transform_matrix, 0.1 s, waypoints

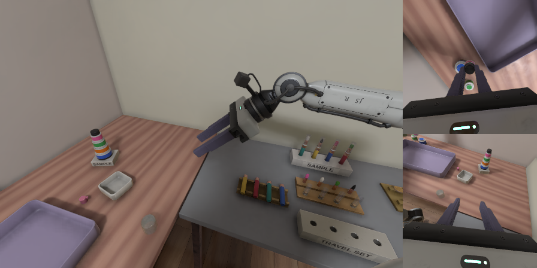R 494 -202 187, 40 63 -67, 84 -54 0, 58. L 418 544 120, 0 0 -100, -92 -39 0, 27. Base. Camera 149 -38 483, 74 -36 -56, -43 -90 0
right matrix: 0.357 0.843 0.403 0.494 0.563 -0.539 0.627 -0.202 0.745 0.003 -0.667 0.187; gripper: 0.058
left matrix: 0.386 -0.922 0.000 0.418 -0.922 -0.386 0.002 0.544 -0.002 0.000 -1.000 0.120; gripper: 0.027
base: 0.000 0.000 0.000

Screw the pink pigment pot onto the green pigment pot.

right matrix: 0.390 0.802 0.452 0.489 0.525 -0.597 0.607 -0.211 0.756 0.000 -0.654 0.198
left matrix: 0.883 -0.470 -0.008 0.406 -0.470 -0.883 0.002 0.606 -0.008 0.001 -1.000 0.115; gripper: 0.000
